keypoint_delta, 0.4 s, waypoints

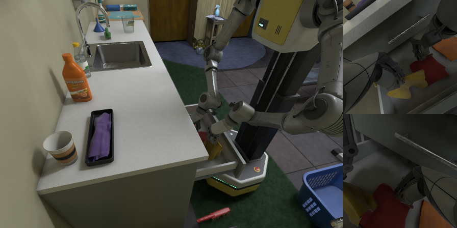R 166 813 733, 17 97 -18, -94 11 -33, 0, tips 18 45 133, 24 60 136, 6 59 135, -11 54 132. L 260 732 642, 13 98 13, 97 -15 19, 0, tips 18 -47 132, 24 -62 135, 7 -61 134, -12 -57 131. Base. Camera 1505, 2 66 75, 100 -3 0

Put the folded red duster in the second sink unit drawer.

R485523500501499494501498494t501516493i498488495m500495497 L490510495495500503495499503t501486494i498510496m500504498r500500500 B500500500
